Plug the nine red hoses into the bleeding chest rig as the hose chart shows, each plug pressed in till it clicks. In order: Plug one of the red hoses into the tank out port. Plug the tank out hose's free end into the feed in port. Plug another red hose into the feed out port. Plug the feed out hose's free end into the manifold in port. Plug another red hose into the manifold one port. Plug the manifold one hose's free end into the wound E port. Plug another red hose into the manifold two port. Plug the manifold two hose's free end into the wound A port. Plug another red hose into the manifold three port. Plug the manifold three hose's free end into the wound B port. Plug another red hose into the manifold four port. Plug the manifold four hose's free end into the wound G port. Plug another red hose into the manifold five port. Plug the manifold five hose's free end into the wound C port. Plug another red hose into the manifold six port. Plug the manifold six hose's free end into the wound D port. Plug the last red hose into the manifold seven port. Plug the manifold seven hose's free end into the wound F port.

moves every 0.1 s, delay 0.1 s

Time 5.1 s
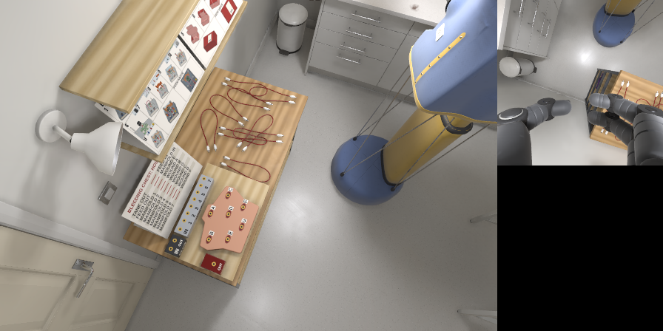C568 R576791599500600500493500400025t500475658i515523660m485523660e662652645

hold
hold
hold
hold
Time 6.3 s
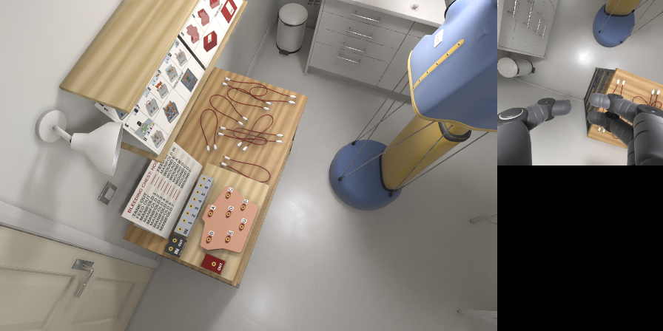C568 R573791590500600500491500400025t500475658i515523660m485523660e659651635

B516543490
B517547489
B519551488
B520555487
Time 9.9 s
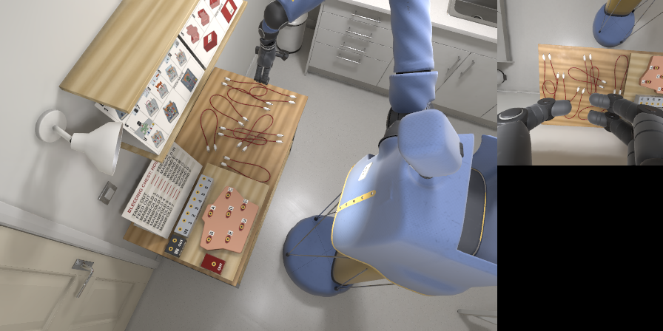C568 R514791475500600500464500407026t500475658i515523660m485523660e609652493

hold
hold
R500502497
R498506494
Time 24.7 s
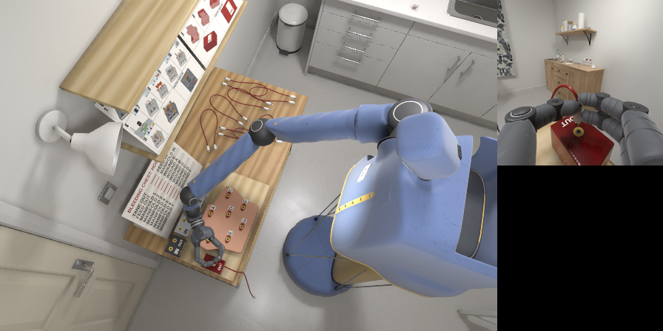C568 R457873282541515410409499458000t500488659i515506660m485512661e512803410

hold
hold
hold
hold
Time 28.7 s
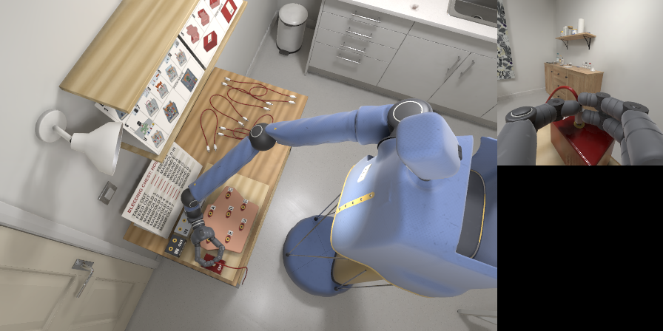C568 R456878283541509409409498459000t500488659i515506660m485513661e512805405

R502507500498500498500
R502507501498500498500
R502507501498500498500
R502505500498500498500
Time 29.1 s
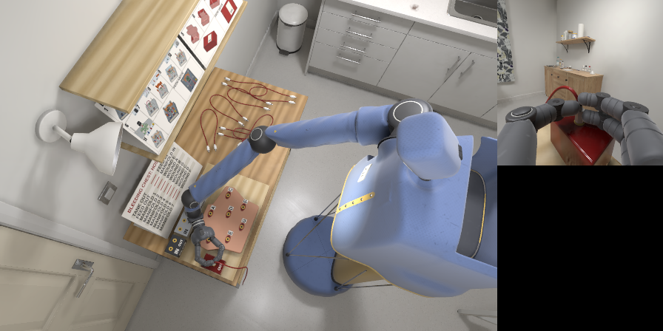C568 R456879283541505409409498459000t500488659i515506660m485513661e512806402

R503504500
hold
hold
hold
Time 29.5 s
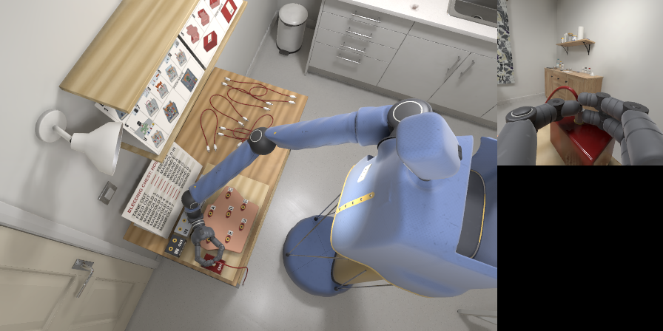C568 R456879283541503409409498459000t500488659i515506660m485513661e512806401

R501498499501500500500i500492494
R501497498t500507494i500496496m500490494
Rt500495499i500510499m500503497
Rt500482500i500520500m500514499
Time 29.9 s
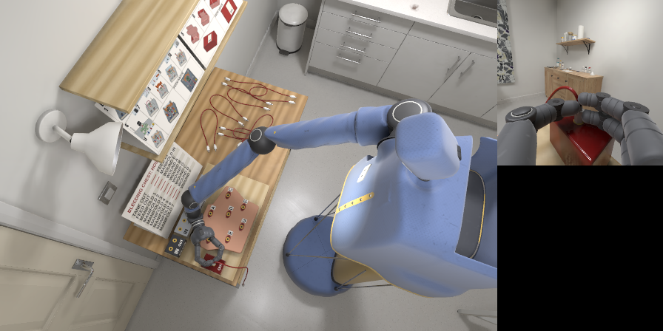C568 R456879283541504409409498459000t500488659i515506660m485513661e512806402

R502498500501501500500t500479501i500521501m500515500
Ri500517501m500515501
R500498503m500508500
R497495506t500498500
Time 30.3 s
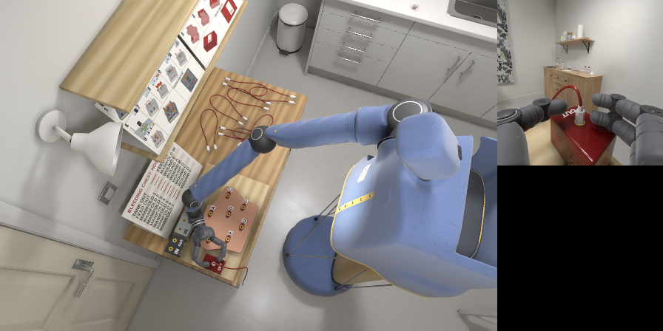C568 R456879283541504409409498459039t500468659i515529660m485529660e512806403

R493488515
R492479522t500501500
R497467526500501500500
R506461526501503499500
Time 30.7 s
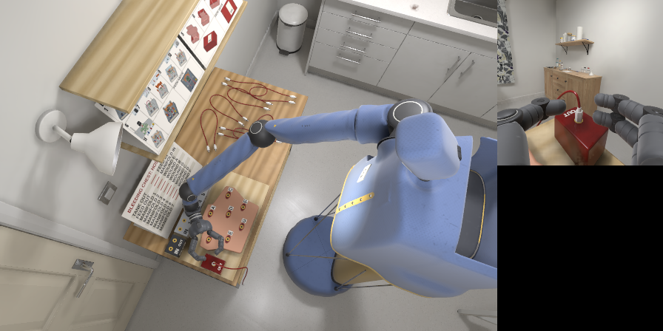C568 R453872291540505409408498460042t500467659i515531660m485531660e512803408

R515470524504507498500
R523483521507510496500e549537552
R528491521507513496500e560543550
R530496520508515497500e566539549
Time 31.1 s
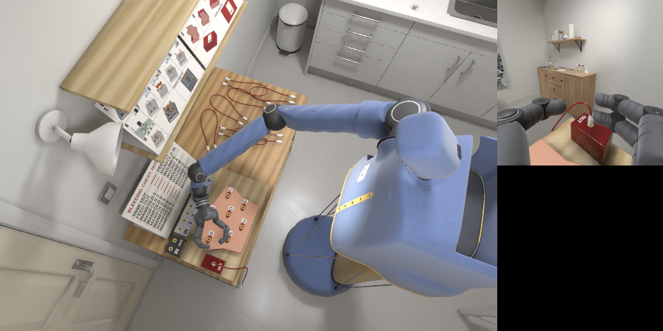C568 R460861302529511405404504471041t500467659i515531660m485531660e526812433

R533498520508517498500e570534548
R537497518508519499500
R539496516508521501500
R539494513508523503500
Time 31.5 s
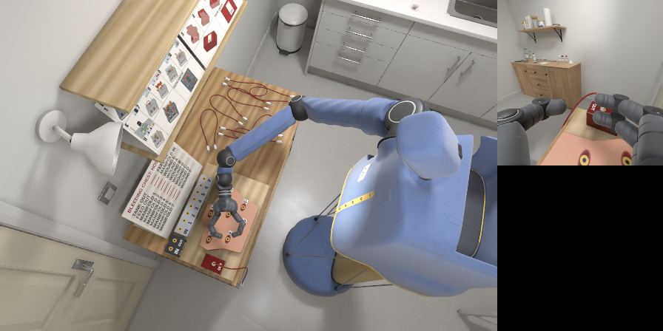C568 R472861310507522403401509495041t500467659i515531660m485531660e557827455

R537491510508523504500
R534490508507520504500
R530491507505516504500
R521494506502510502500
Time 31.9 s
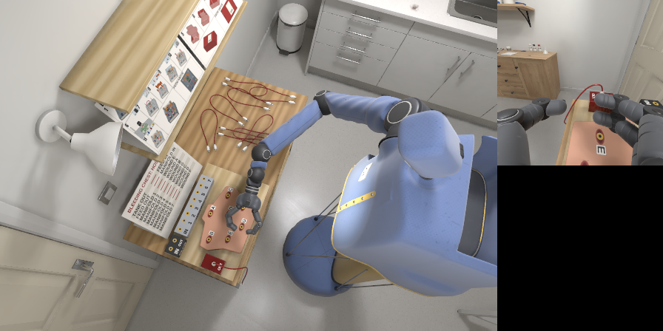C568 R489857316472535411405501530041t500467659i515531660m485531660e588834467

R512497503
R504499500
hold
hold
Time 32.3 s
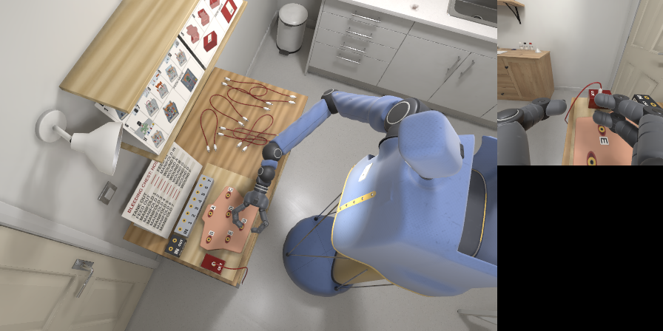C568 R493856318466535413407500536041t500467659i515531660m485531660e598836470

hold
R502499499
Re499497504
hold
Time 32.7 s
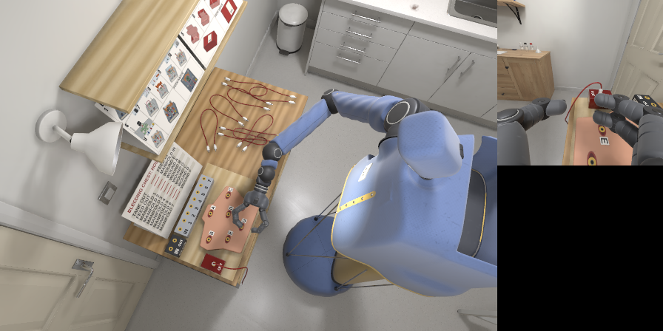C568 R493856318466535413407500536041t500467659i515531660m485531660e598836470

hold
B498503500
B493510500
B486521500
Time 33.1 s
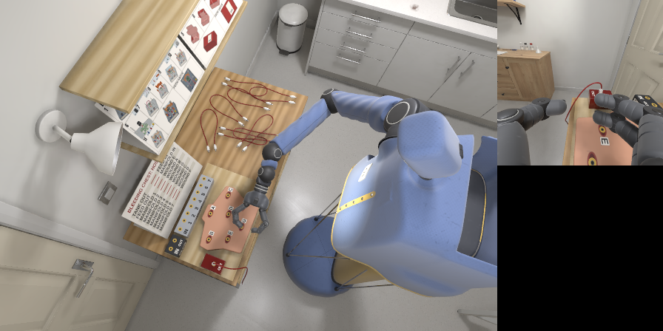C568 R493856317466535413407500536041t500467659i515531660m485531660e598835470

B478532500
B472540500
B468546500
B466550499
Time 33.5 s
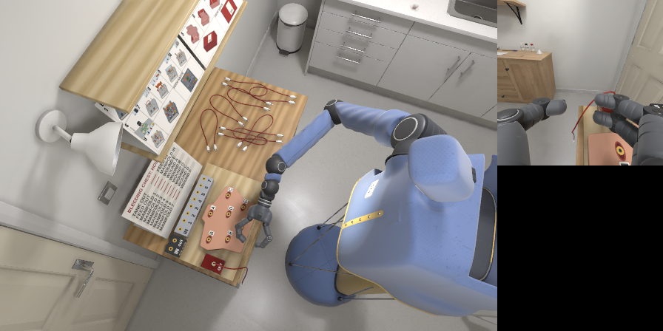C568 R498856299466535413407500536041t500467659i515531660m485531660e601836454

B466550499
B467548500
B470543500
B475536500
